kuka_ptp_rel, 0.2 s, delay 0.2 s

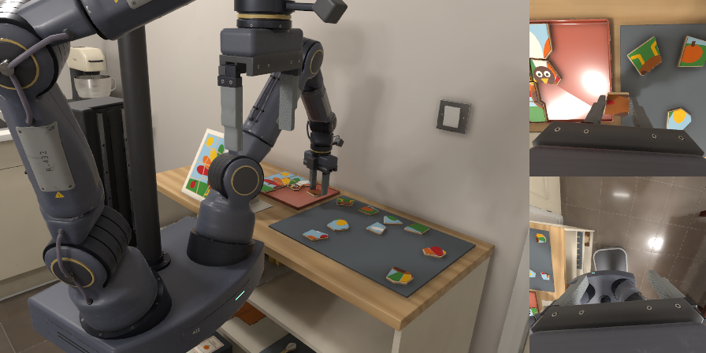R joints -24 11 16 67 -20 115 34, 354 -129 453, 0 0 -100, 0 -100 0, 110. L joints 58 19 -36 98 15 48 -30, 82 625 61, 0 0 -100, 94 -35 0, 44. Torso joints 535. Base. Camera 644 -570 587, -51 79 -35, 84 55 2

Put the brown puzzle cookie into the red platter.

L: PTP_REL {A1 6.85, A2 0.69, A3 3.44, A4 -1.98, A5 0.74, A6 1.18, A7 -19.53}
L: GRIP(38.8)
